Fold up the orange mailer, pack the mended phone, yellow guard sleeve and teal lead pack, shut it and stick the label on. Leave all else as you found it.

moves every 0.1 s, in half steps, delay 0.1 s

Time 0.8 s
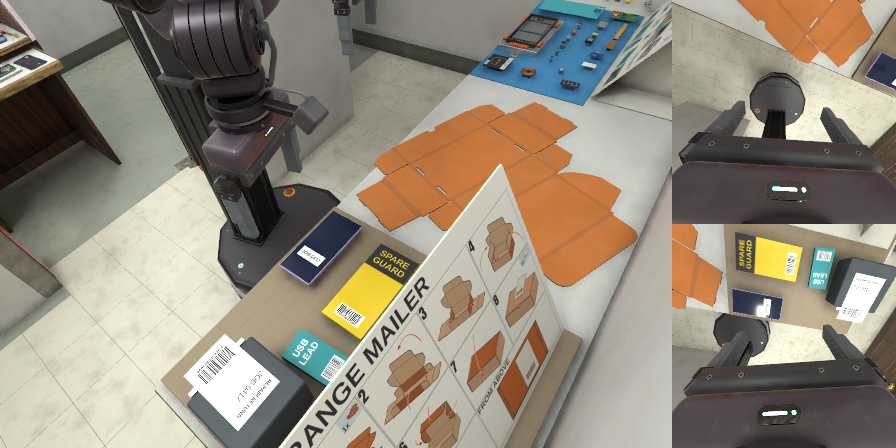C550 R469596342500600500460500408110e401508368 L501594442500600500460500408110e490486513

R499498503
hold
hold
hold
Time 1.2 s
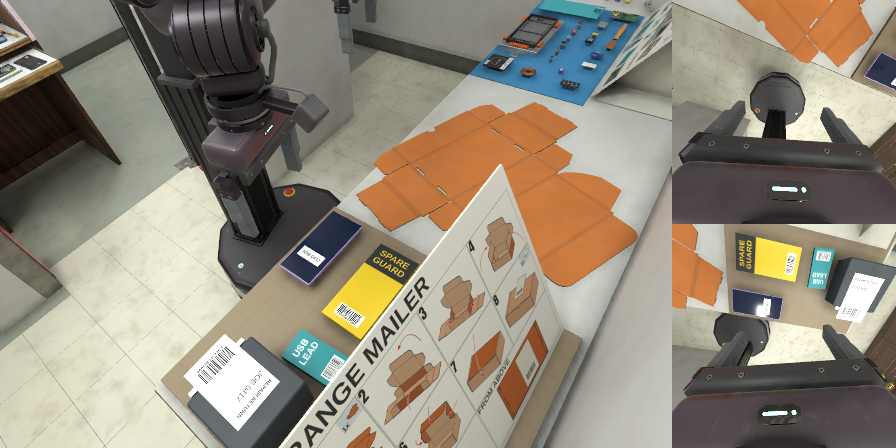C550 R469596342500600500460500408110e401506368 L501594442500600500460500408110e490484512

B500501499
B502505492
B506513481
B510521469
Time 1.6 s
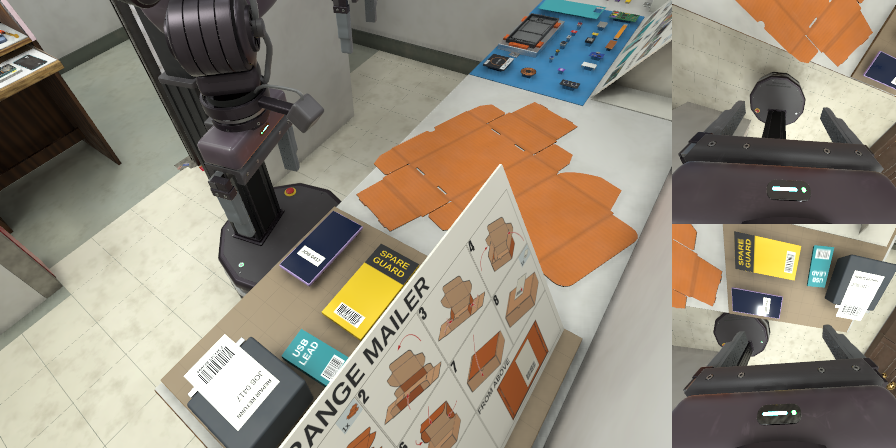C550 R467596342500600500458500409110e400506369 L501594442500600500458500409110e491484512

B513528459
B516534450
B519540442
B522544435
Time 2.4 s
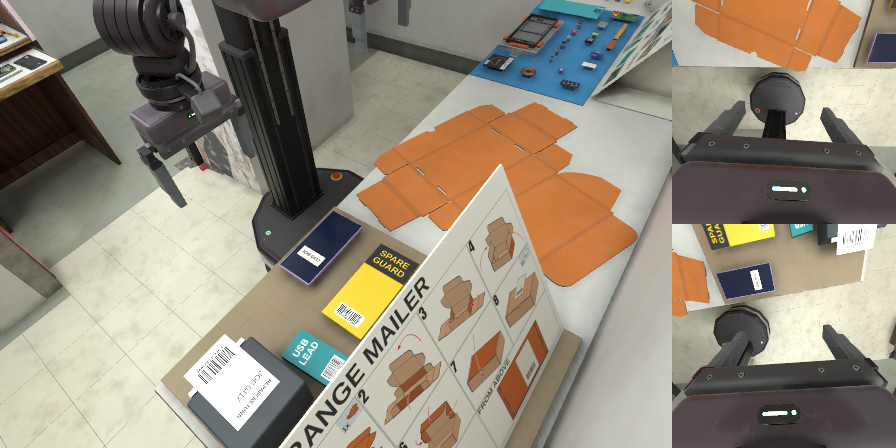C550 R446595355500600500429500430110e392506402 L513594437500600500429500430110e525484506

B525549427
B523546431
B521542436
B518537444
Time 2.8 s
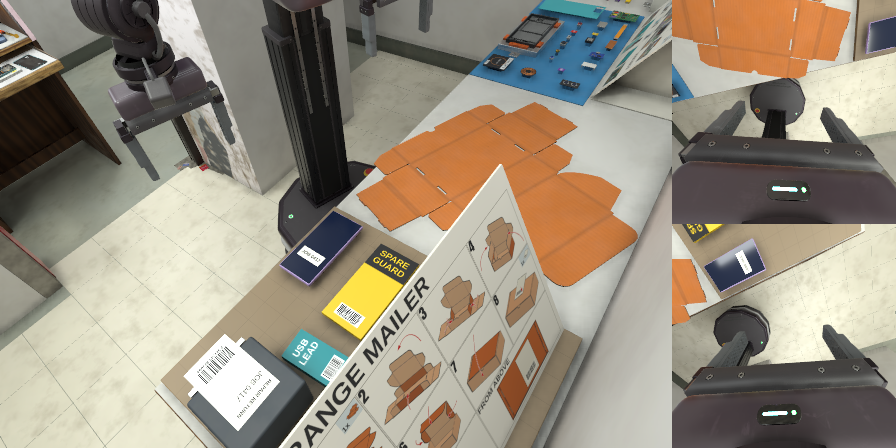C550 R435595367500600500415500447110e393506424 L519594432500600500415500447110e546484496

B515532452
L499498503 B512525462
B509518473
B505511484
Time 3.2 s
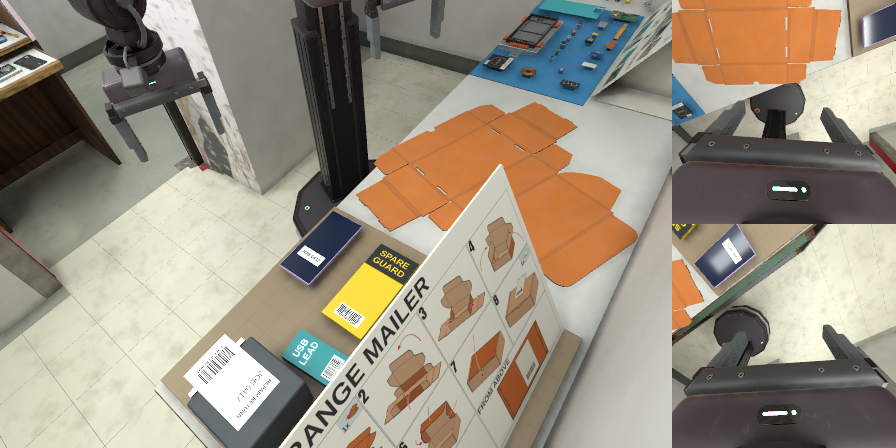C550 R430595375500600500409500459110e396506440 L521594428500600500409500460110e559484487

hold
hold
B500500500
hold
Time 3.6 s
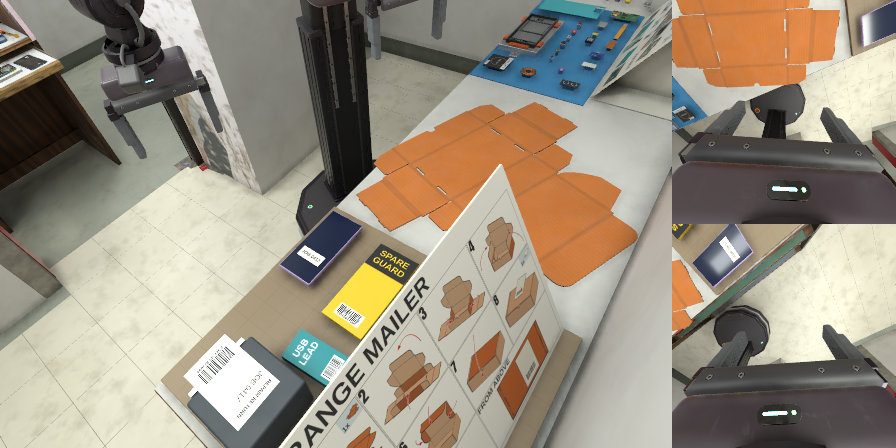C550 R429595376500600500408500461110e397506442 L521594427500600500408500461110e561484485

L505500502501498502500
L504500503499494503500
L498500501499490503500
L494500501500486504500
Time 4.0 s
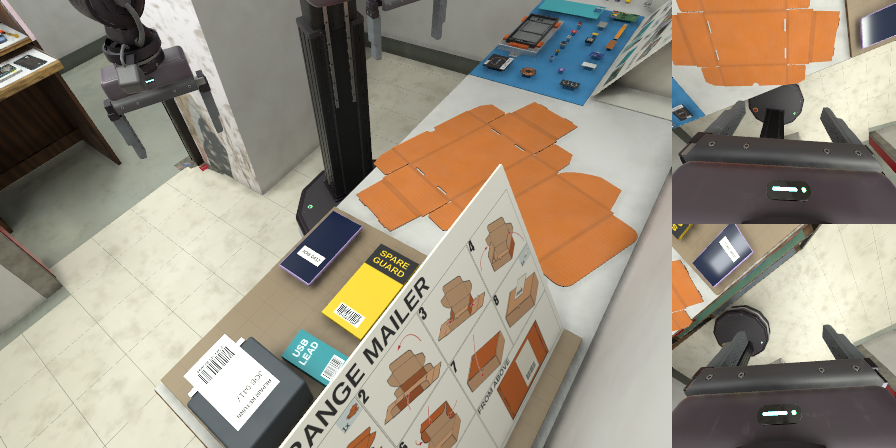C550 R429595376500600500408500461110e397506442 L522594427499600500409499458110e562484485

L492500502500480504500
L492498502500478504500
L493498499501474506500
L492500497502470508500
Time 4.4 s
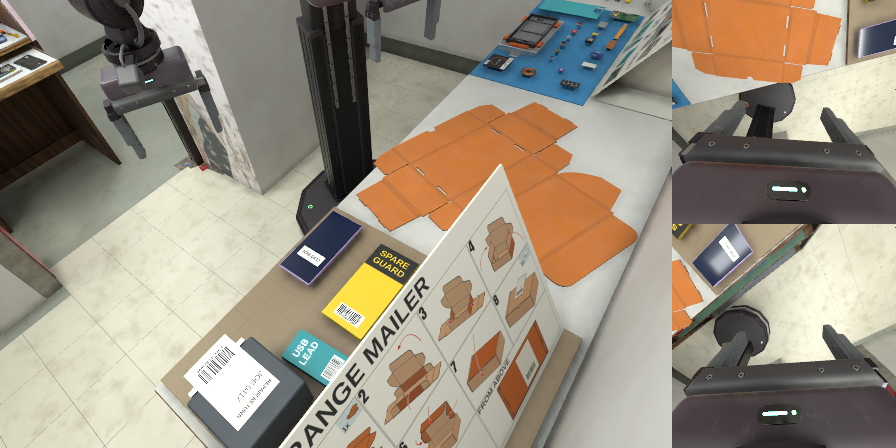C550 R429595376500600500408500461110e397506442 L520594426496600500417496445110e565486483

L490500498503466510500e516512488
L490500498503462510500e517512489
L489500496504458512500e522516487
L487500497506456513500
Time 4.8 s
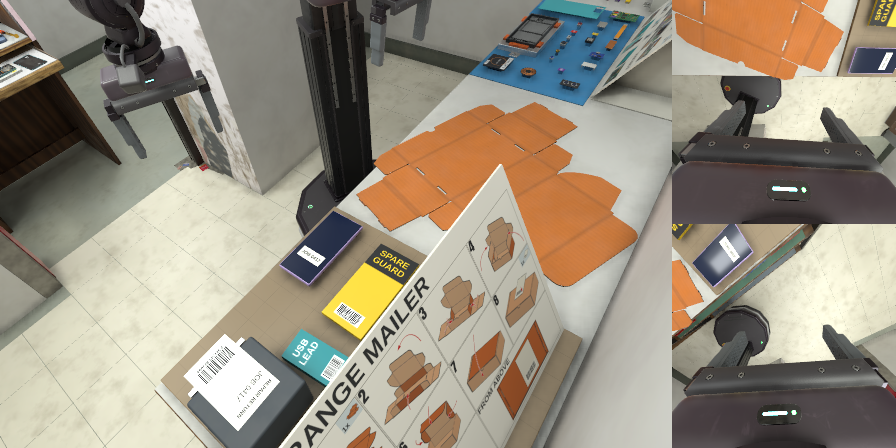C550 R429595376500600500408500461110e397506442 L517594425488599500436492424110e569488482

L489498496508452512500
L491498495508448512500
L492498493509444513500e530522488
L492500493512442514500e528524489
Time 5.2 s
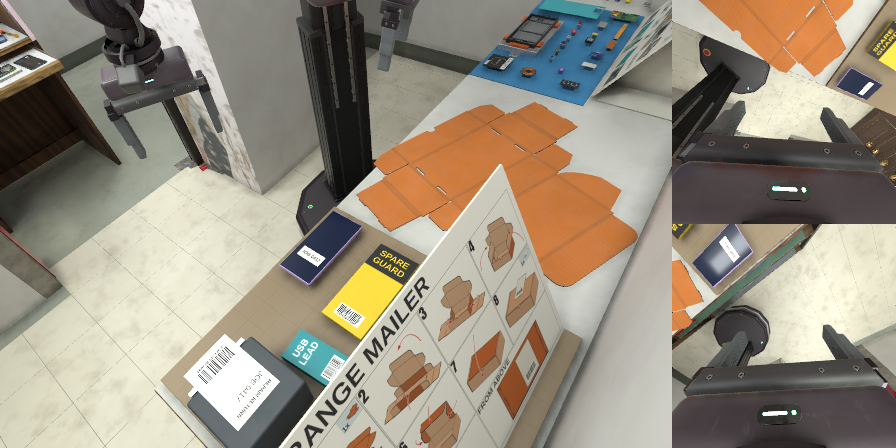C550 R429595376500600500408500461110e397506442 L515594423479598500470493405110e576493479

L493500490514440515500e531528487
L495498489516436514500
L497498490519434515500
L501500488521432516500
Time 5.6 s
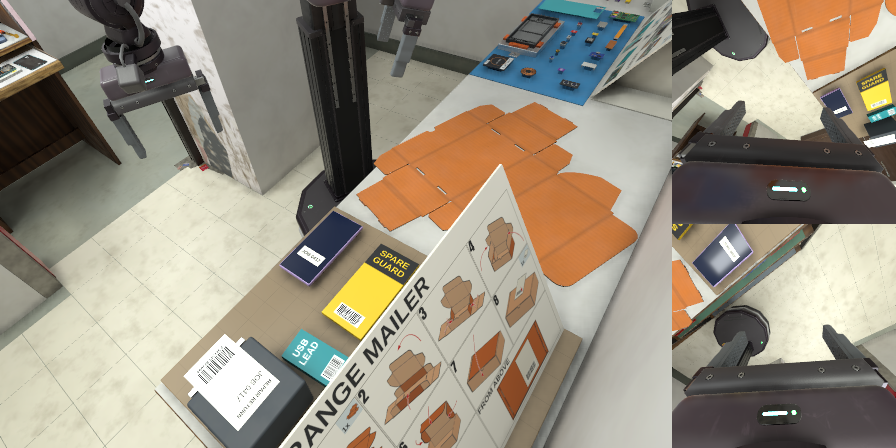C550 R429595376500600500408500461110e397506442 L513594421468595498519504402110e583498477

L503500487524430517500e531534491
L505502487526428516500
L506502486529426517500
L511504486531424518500
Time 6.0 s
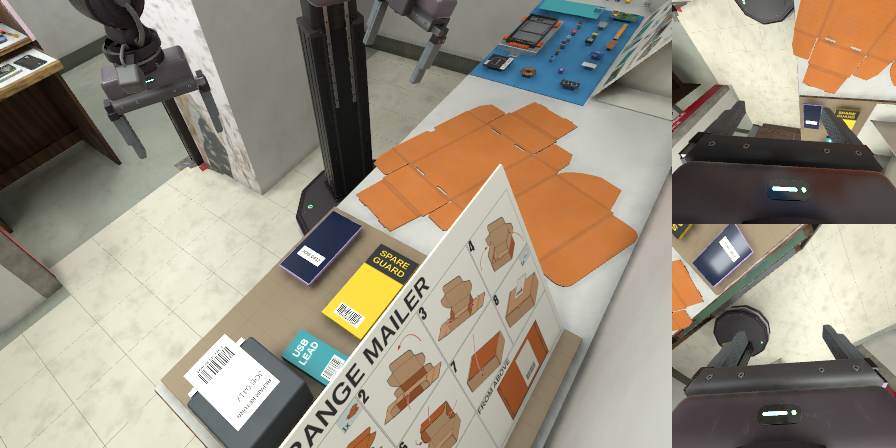C550 R429595376500600500408500461110e397506442 L514595417458591496565527429110e592506475

L514506484533424517500e530540498
L517508485537424517500e527538500
L520508486537422517500e530542503
L524510486540422518500e531544505
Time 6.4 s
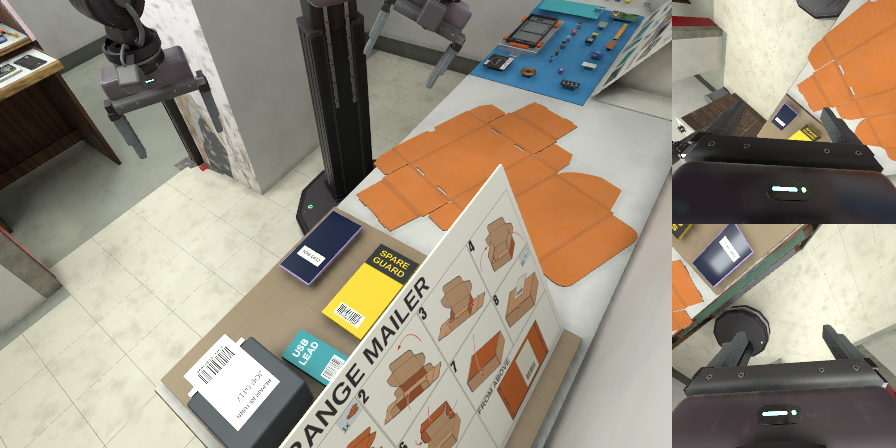C550 R429595376500600500408500461110e397506442 L517597412449585491586551495110e602518476

L527514487541422520500e530546507
L531518485542422517500e529546508
L534518488545424518500e524544508
L535520489545424520500e524542513
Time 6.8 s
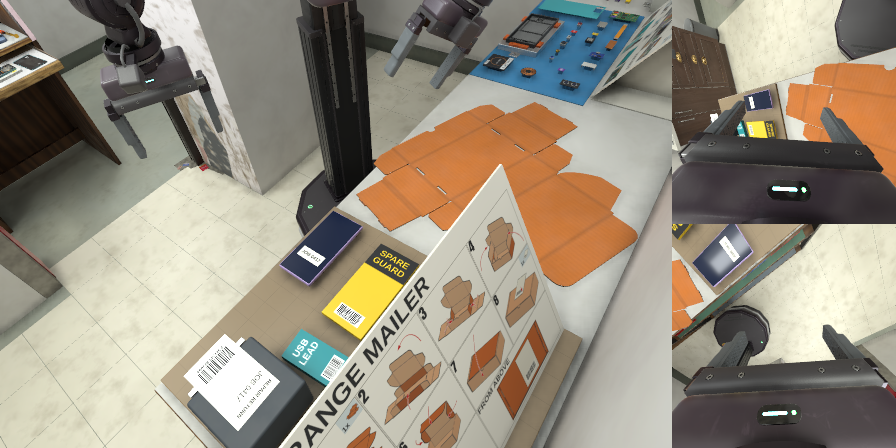C550 R429595376500600500408500461110e397506442 L523600409444582487566554552110e607525478

L538522490545424518500
L541524493545426518500
L542526495545428520500
L543530497545430520500
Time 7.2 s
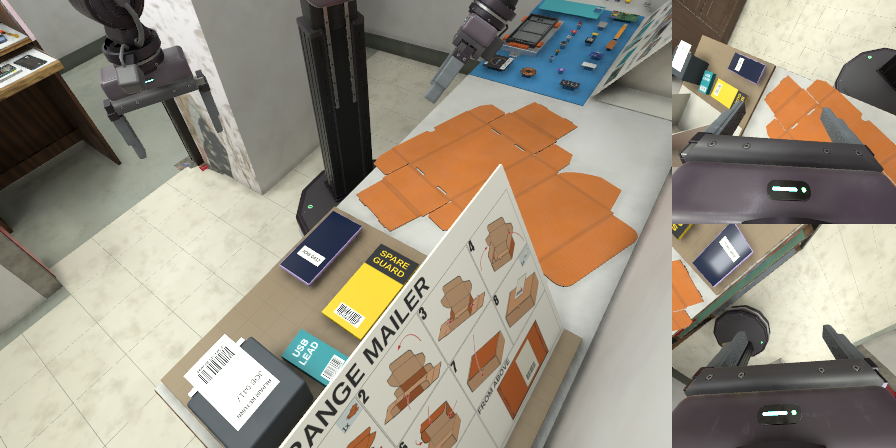C550 R429595376500600500408500461110e397506442 L531606406441578482516534593110e613535482

L544530498545430518500
L544530503545432518500e515528522
L545532505544434516500
L546534507542436517500
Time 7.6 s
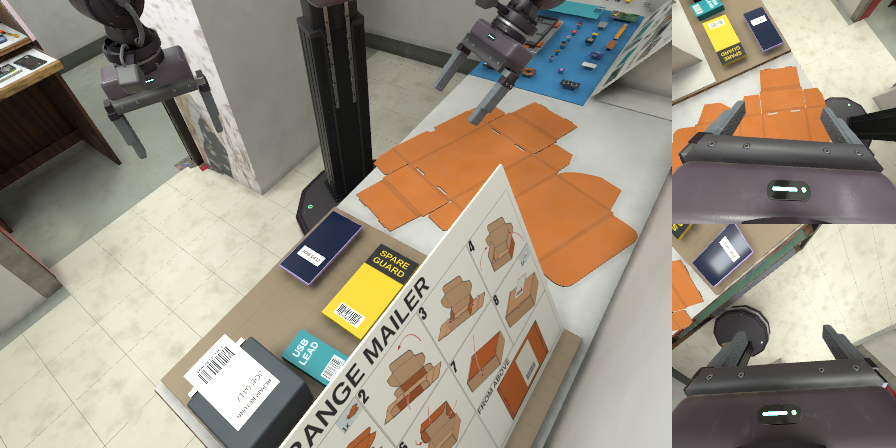C550 R429595376500600500408500461110e397506442 L543614406441577476456494590110e618544489

L545534509542438517500
L546532511539440516500
L544530512537444515500
L540530514536446514500
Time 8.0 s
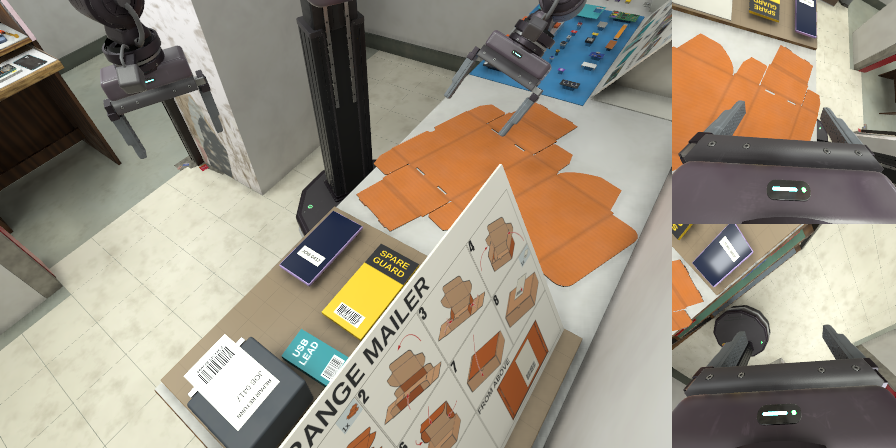C550 R429595376500600500408500461110e397506442 L551620407443578473427466559110e621550493

L539530516533448513500
L537528515530452512500
L537528515529456510500
L535526516528458511500
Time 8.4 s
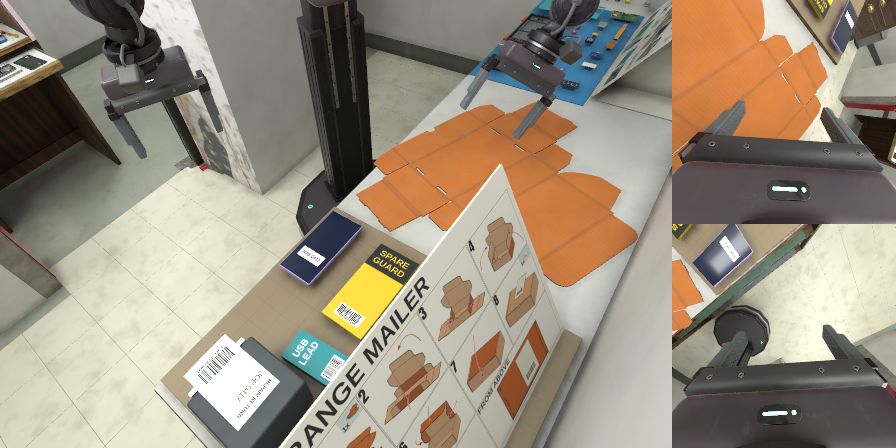C550 R429595376500600500408500461110e397506442 L560627410446579472416448517110e622554499

L531524518523462511500
L526522516520466508500
L525518514519470506500
L522516514517472507500
